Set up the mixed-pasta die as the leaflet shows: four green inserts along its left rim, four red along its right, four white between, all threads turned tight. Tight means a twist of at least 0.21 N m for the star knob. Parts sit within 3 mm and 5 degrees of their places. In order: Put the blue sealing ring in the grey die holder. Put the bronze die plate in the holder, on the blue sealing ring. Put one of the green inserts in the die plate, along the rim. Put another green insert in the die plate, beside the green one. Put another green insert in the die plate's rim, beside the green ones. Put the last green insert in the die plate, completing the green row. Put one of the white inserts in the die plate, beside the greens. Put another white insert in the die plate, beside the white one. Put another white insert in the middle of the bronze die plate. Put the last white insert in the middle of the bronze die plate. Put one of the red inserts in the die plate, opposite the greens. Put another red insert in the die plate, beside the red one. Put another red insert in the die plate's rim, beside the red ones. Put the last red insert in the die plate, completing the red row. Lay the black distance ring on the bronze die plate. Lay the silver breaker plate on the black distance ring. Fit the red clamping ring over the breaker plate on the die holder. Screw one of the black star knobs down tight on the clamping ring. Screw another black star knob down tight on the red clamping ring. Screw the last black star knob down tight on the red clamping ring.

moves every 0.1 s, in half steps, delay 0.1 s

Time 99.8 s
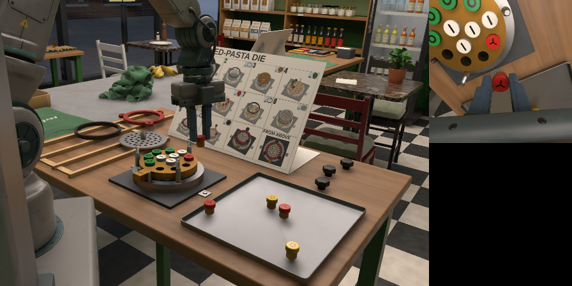C520 R488580462507599491584499554022e440464419

R473548499
R492548499
R499530498
hold
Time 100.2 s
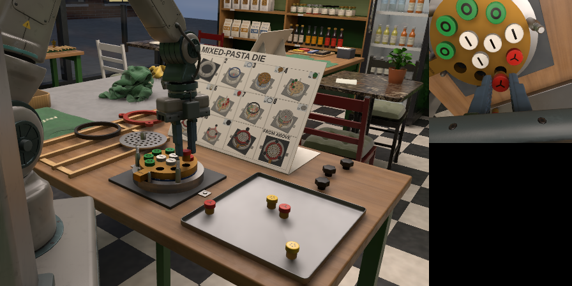C520 R484589462507599489583500556022e441467424

R500500500
hold
hold
hold
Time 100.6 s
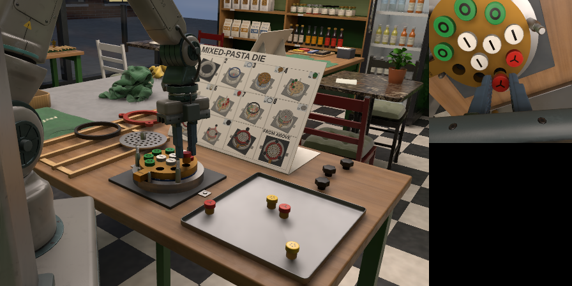C520 R484589462507599490583500556022e441467424

R500506500
R498512501
R498512501
R498508501503500500500
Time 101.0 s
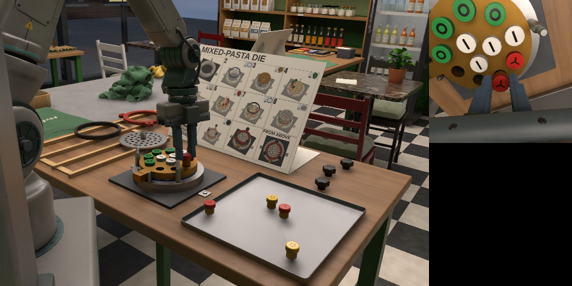C520 R484591462507599489583500556022e441468425

R500508500508500504500
R502510499513500508500
R502514499513500508500
R502516499510500508500
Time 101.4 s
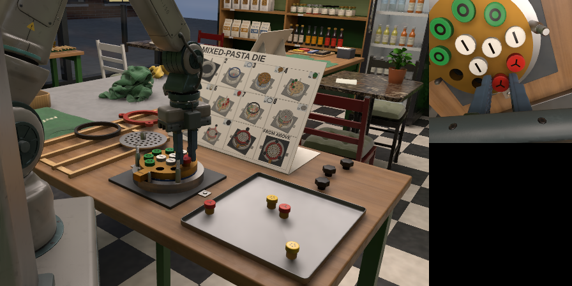C520 R484593462502600497583500556022e445467423

R502510499506500505500
hold
hold
R500502500499500498510
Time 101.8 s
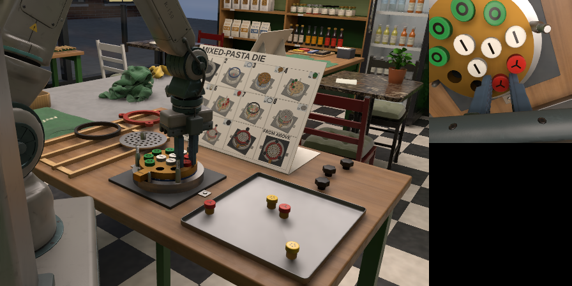C520 R484594462500600500583500556022e447468422

R500502500500500500505
hold
hold
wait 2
R500474500
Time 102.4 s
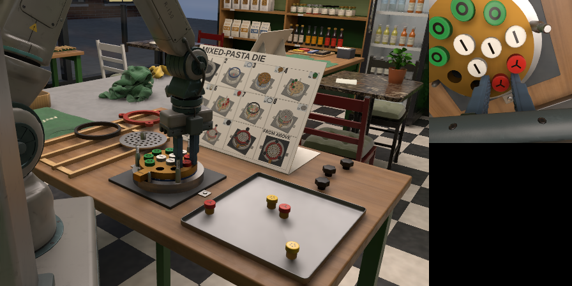C520 R484594462500600500583500556027e447468422

R500446497
R506438481500496500500
R517448459500492500511
R535476424500486500500
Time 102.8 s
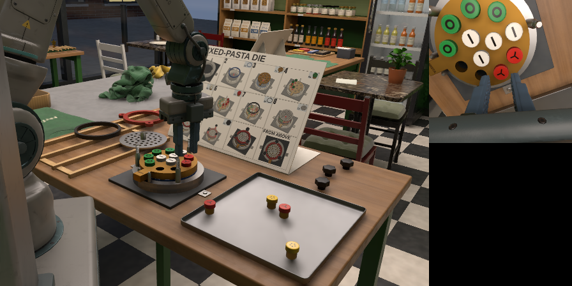C520 R485584459500600500582500557029e443463413

R547504396500482500500
R550530387500480500500
R546544392500482500500
R534544420499486498500
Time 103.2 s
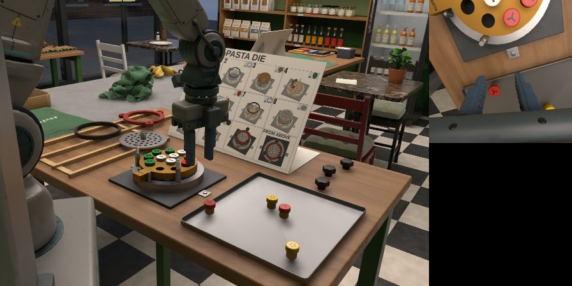C520 R495587438500600500574500568038e449462406

R520536452499492498500
R508520480
hold
R500500500
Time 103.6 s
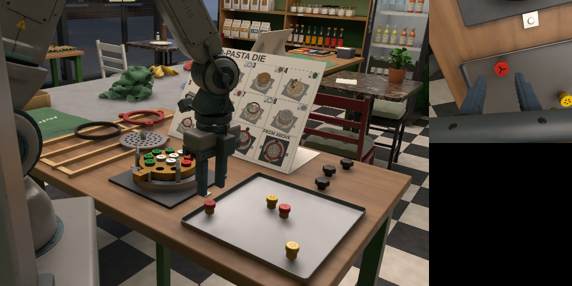C520 R499593428500600500570500571038e453463406

hold
hold
hold
R498520504
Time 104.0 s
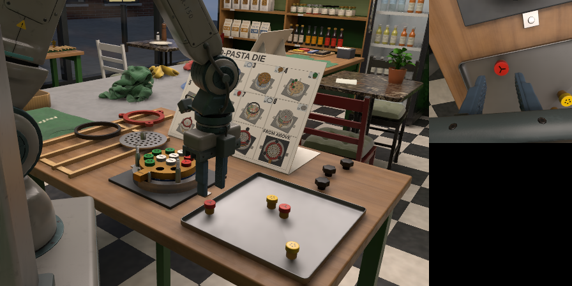C520 R499593428500600500570500571038e453463406

R497538510
R499544508e526520530
R498538504e523518526
R497522500
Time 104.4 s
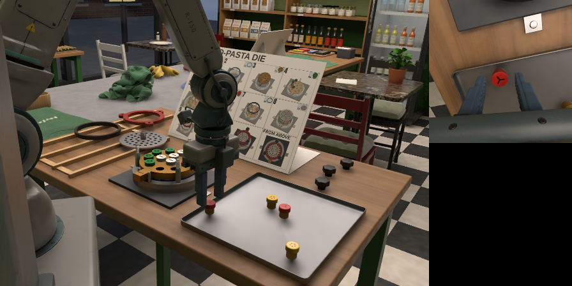C520 R498601430500600500570500571038e458467411

hold
hold
R500500500500498500462
hold
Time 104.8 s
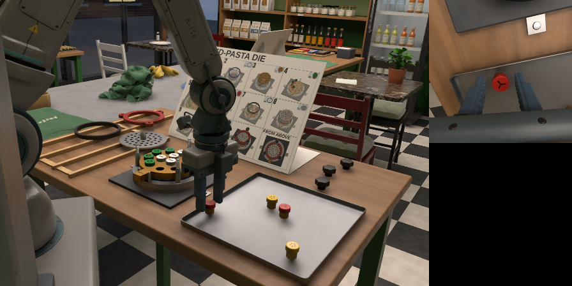C520 R498602430500600500570500572024e459467412

hold
hold
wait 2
R496478505500506500500
R490452514499514498500
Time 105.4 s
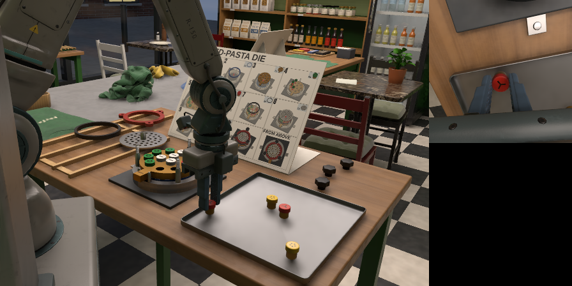C520 R498600430500600500571500571022e457466411

R477432530496530498500
R464422550493548497500
R452422568492566496500
R445430578490576497500
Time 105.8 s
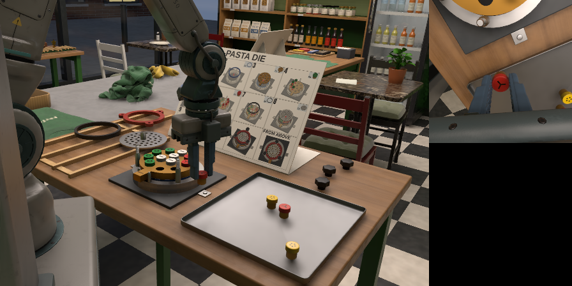C520 R491585440502600496590500543022e441461409

R440458578490578500500
R444488573490574500500
R459518553493556500500
R476538532497534500500
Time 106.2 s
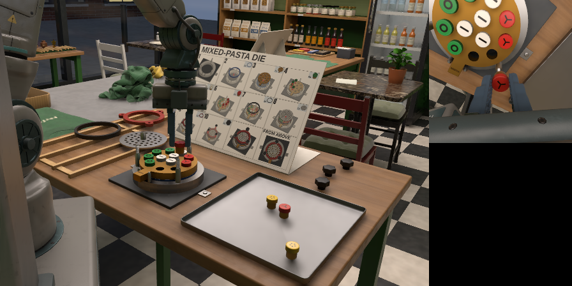C520 R479580455500599488600499493022e435462417

R490548514500516500500
R498546504
R500528500
hold
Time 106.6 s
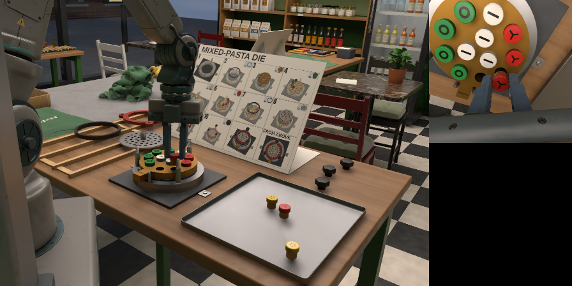C520 R478589457499599488599500486022e436466424

hold
R500504500
R502510499
R500510500
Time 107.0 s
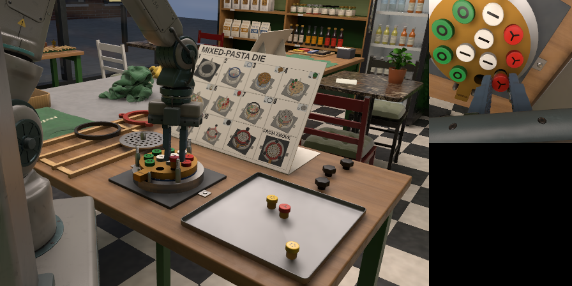C520 R478590457499599488599500486022e437466425

R500508500503500500500
R500508500509500499500
R500510497513502498500
R500514497516502499500
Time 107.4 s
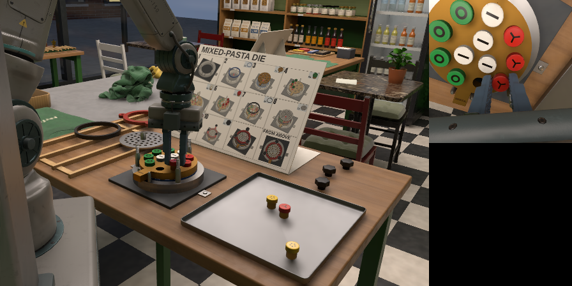C520 R478592456499600494599500485022e438466423

R500516497513500498500
R500510497
R499502498502500499500
hold
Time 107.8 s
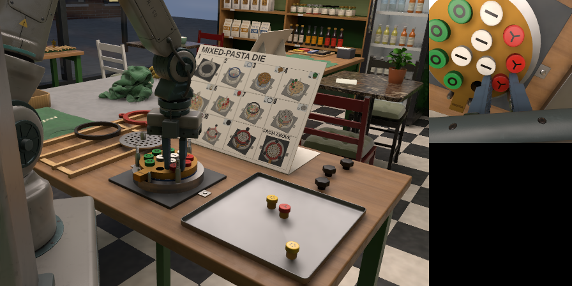C520 R478594456500600500599500485022e439465422

hold
R500502500500500500510
R500502500500500500505
hold
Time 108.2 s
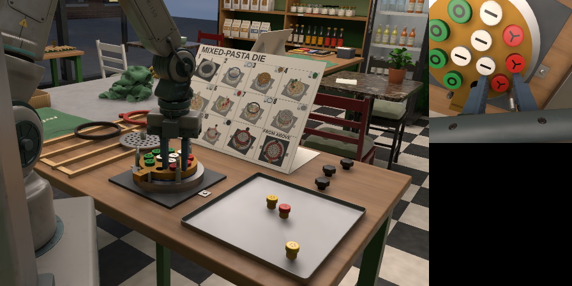C520 R478594456500600500599500485027e439465422

hold
hold
hold
R502478499
R502454499500502500500
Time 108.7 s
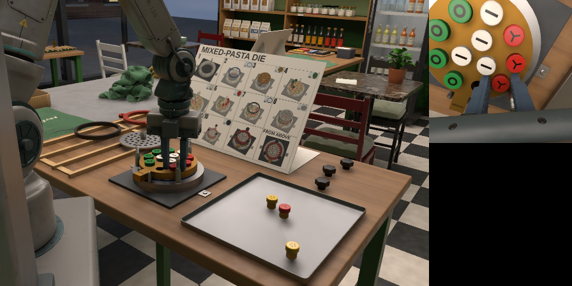C520 R478593456500600500599500485027e439465421

R511440495500512500500
R524442488500528500511
R547466477500556500500
R566492466500580500500
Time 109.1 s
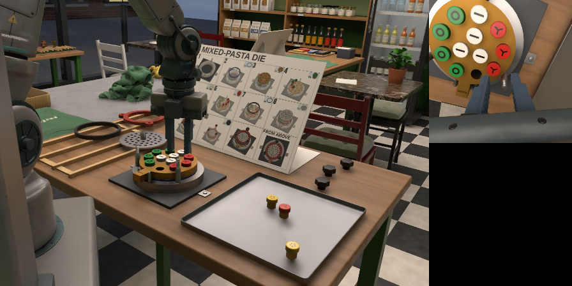C520 R484582453500600500593500463027e436461414

R581508458500596500500
R588510455500604500500
R589512453500608500500
R590516454500608500500
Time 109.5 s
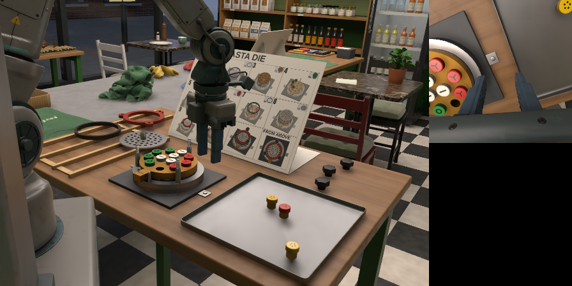C520 R502584444500600500541500409038e443465420

R588518455500608500500
R588518455502606499500
R587518454500606497500
R587516454499604498500
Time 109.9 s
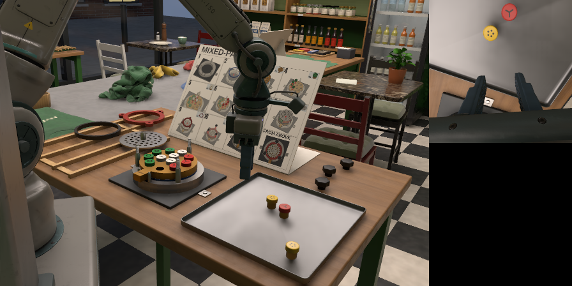C520 R521588434500600500462500408038e453474430

R577516461500594500500
R564514465502578499500
R543516475502554499500
R525518487500532500500
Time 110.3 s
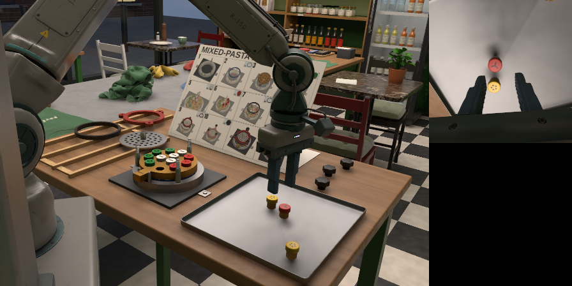C520 R535591427499600500417500445038e463483435

R512514496499514498500
hold
hold
hold
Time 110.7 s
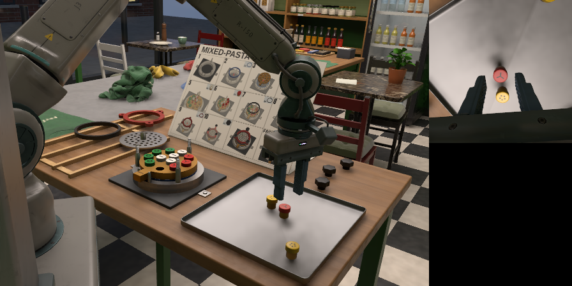C520 R536593426500600500413500450038e465485436

R498518504500498500500
R496536508500496500500
R497544507500496500500
R500540503
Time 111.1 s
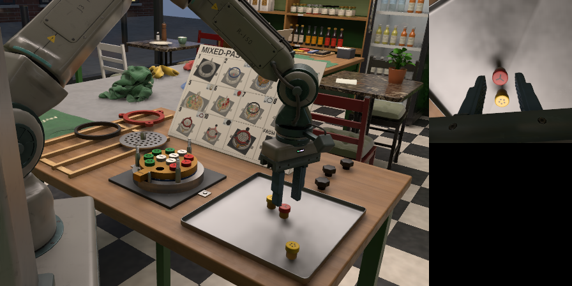C520 R536599428500600500414500448038e467488438

R497524500
hold
hold
R500500500500500500462
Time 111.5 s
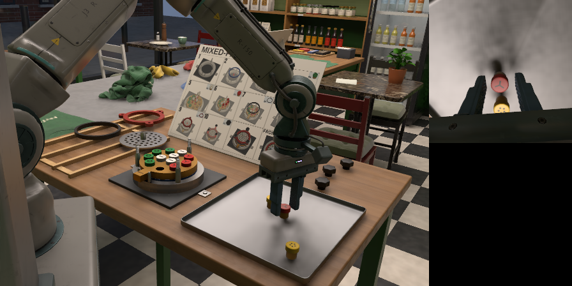C520 R536602427500600500415500448038e468489438

hold
hold
hold
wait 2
R491476504501496502500
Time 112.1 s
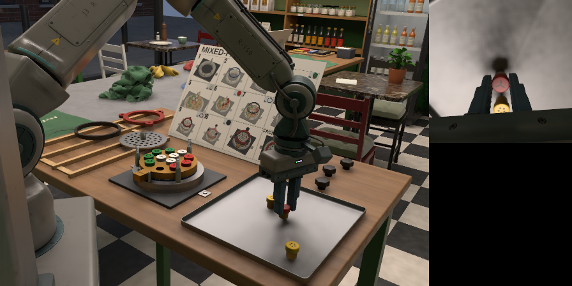C520 R536602427500600500415500448022e468489438

R478454510501488502500
R447446525503474500500
R415450540504460502500
R396452546503450505500
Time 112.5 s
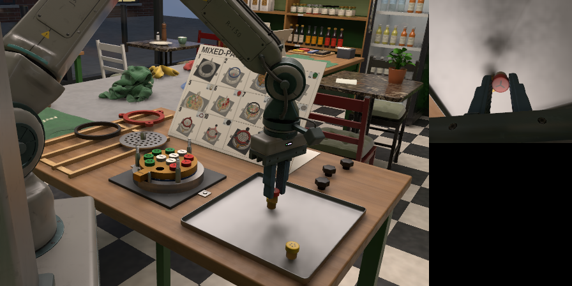C520 R525592433499600502426501433022e457479434

R388454549502446506500e414444468
R386454550502444506500e416448461
R385456551502444506500
R382464551503444508500
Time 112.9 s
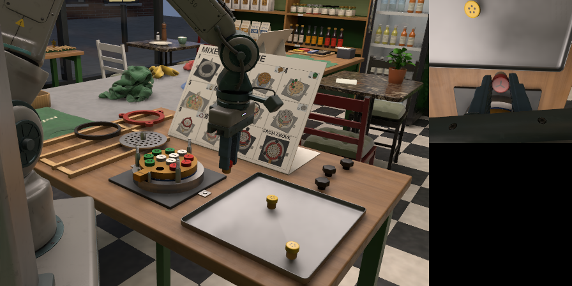C520 R501582443495600503459500409022e439467425

R382476551501442509500
R386486550500444507500
R397498545501450504500
R424518531501464504500
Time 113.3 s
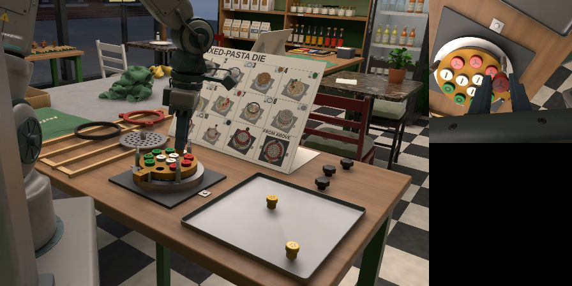C520 R476579453490600500499500400022e429462417

R455538519501478504500
R480548509
R494546502500498500500
R502528499500500500500
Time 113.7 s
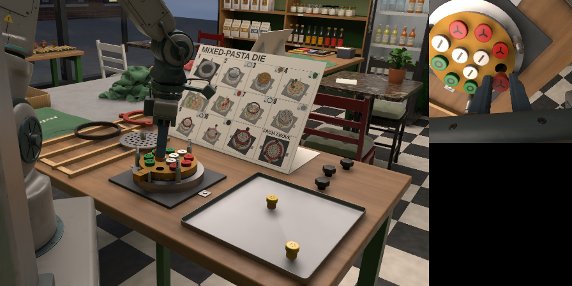C520 R470588456488599499509500400022e429464423

hold
hold
hold
R500506500
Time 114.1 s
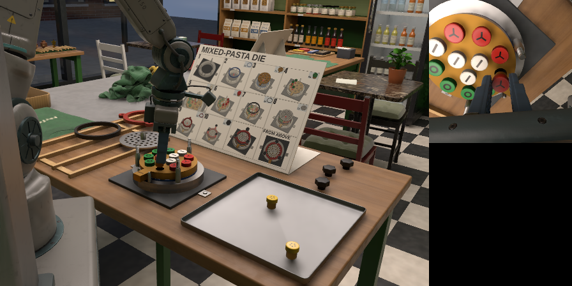C520 R470589456488599499509500400022e430465424

R502512499500498500500
R502512499499498498500
R502510499500500497500
R500510500501500492500
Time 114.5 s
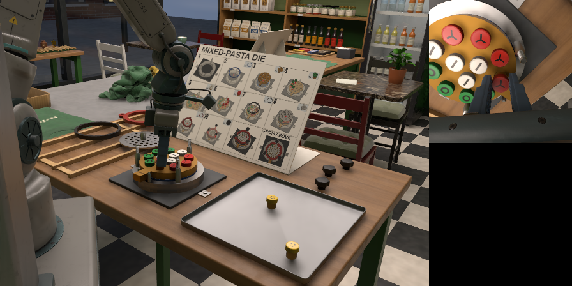C520 R471592456489599499510500400022e431466425

R499512498501500487500
R497514500501500484500
R497516500500500486500
R499510498500500493500
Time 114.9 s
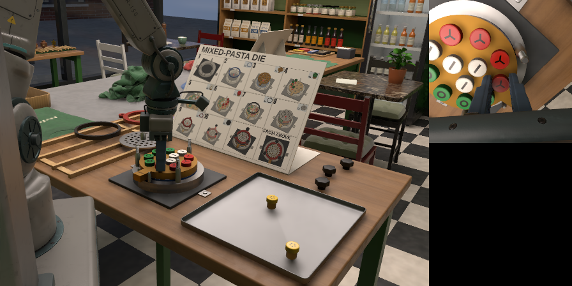C520 R470595456499600500510500400022e427466426

R500504500500500497500
hold
hold
R500504500500500500510
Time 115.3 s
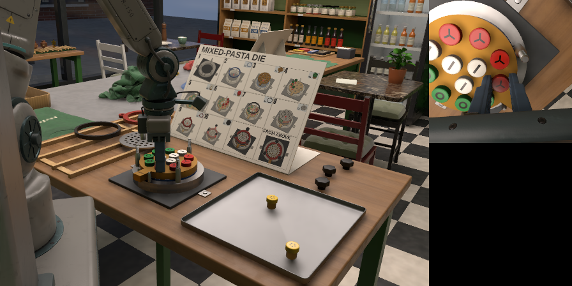C520 R470595456501600500510500401022e427466426

R500504500500500500505
hold
hold
hold
hold
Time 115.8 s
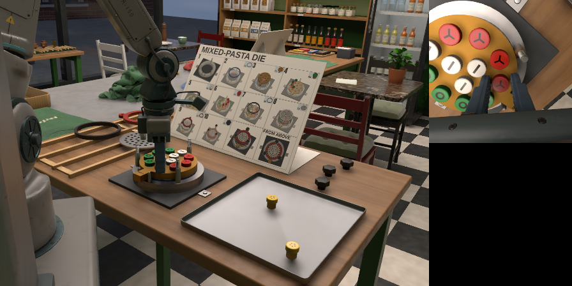C520 R470595456501600500510500401027e427466426

R500480500
R498456501
R492440510500496500500
R484440526500492500500
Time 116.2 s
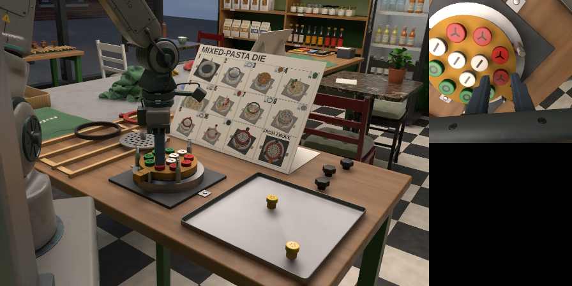C520 R470587456501600500511500401027e424463420

R467464555500482500500
R450490582500474500500
R439504601498468501500
R435506606500466503500
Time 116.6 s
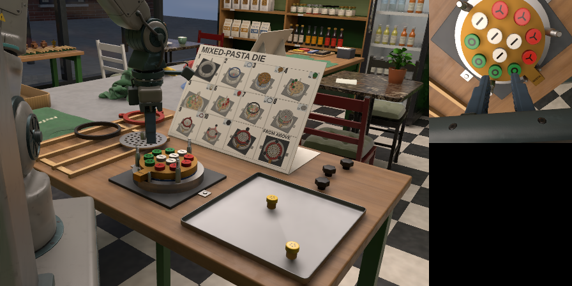C520 R460582472501600500528499404027e419464423

R435508606501464502500
R435510606500464500500
R434514607500466500500
R434516607501466502500
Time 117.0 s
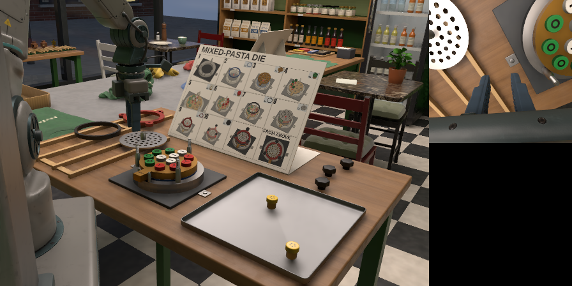C520 R446584496501600499553499415027e414472435

R435516606501464502500
R437518605503464500500
R439518598503468500500e477554555
R446516587501472502500
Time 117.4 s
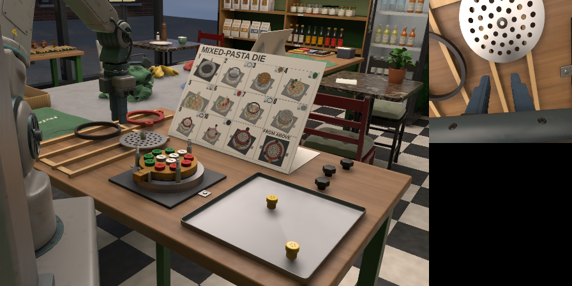C520 R432588518500600500573500431027e410483448

R460518562501480502500
R479518537500488500500
R494510516
R498504504503498500500
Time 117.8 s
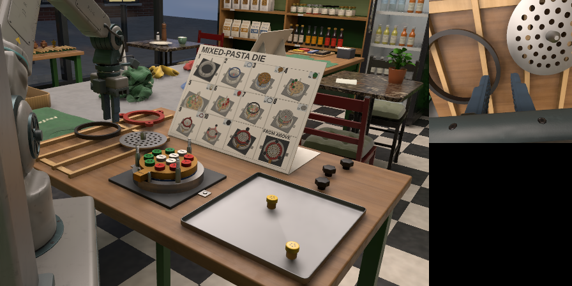C520 R426591528500600499580499439027e408490454

hold
hold
hold
hold
R501522502
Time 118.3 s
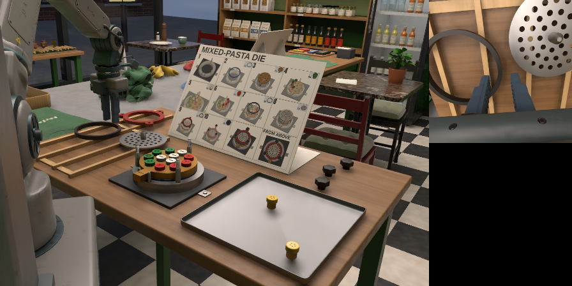C520 R426591527500600500580500440027e408490453

R501544502
R501552502
R501542502
R500524500
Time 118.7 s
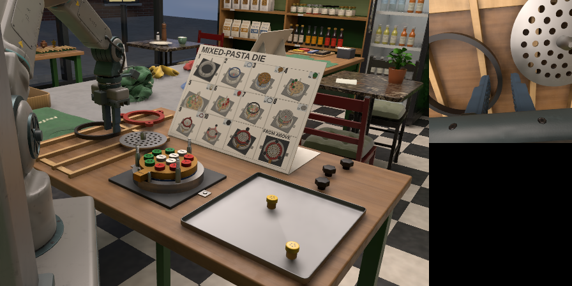C520 R426601528500600500580500440027e408494457

hold
hold
R500500500500500500473
hold
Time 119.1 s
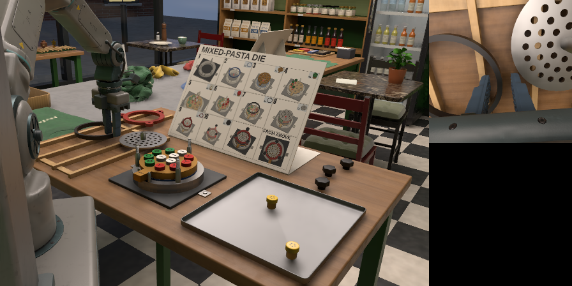C520 R426602528500600500580500440008e408495457

hold
hold
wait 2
R504478495
R513458484
